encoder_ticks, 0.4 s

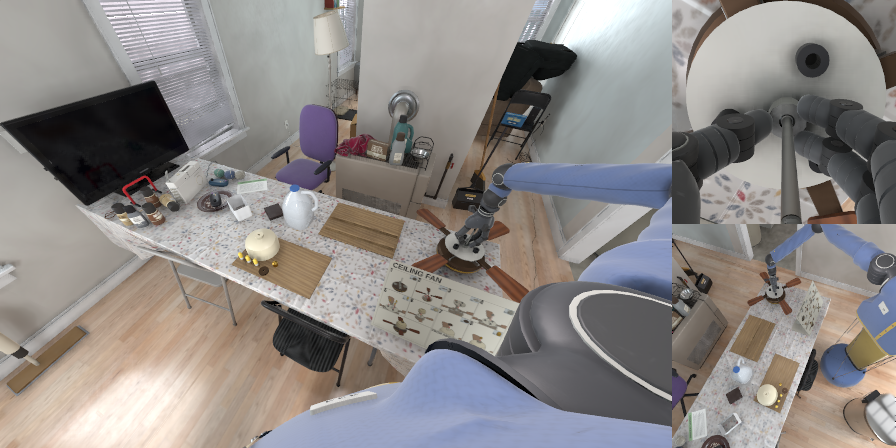R joints 74 85 -104 82 -60 2 -162, 515 -859 881, -1 0 -100, -35 -94 0, 16, tips 0 -20 176, 15 19 177, -15 18 177. Torso joints 883. Base. Head -23 46. Camera 127 -41 1700, 64 -27 -72, -39 -92 0
2887,3014,864,2983,1364,2072,210,16,0,-20,176,15,19,177,-15,18,177,883,0,0,2048,1788,2569

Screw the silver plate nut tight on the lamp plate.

2888,3014,867,2981,1360,2076,201,16,0,-21,176,15,20,177,-15,19,177,883,0,0,2048,1789,2569
